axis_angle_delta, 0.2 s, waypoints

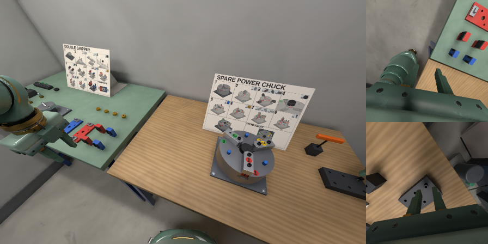R 325 -690 74, -1 0 -100, -73 -69 1, 26. L 348 376 196, -1 0 -100, 99 -17 -1, 42. Base. Camera 152 1 539, 69 1 -72, 1 -100 0

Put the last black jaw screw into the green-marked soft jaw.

right position: 0.1 0.1 0.0; rotation: -0.44 -0.13 -0.89 0.5
left position: 0.0 0.0 0.0; rotation: -0.84 -0.48 0.24 0.6
base: 0.0 0.0 0.0
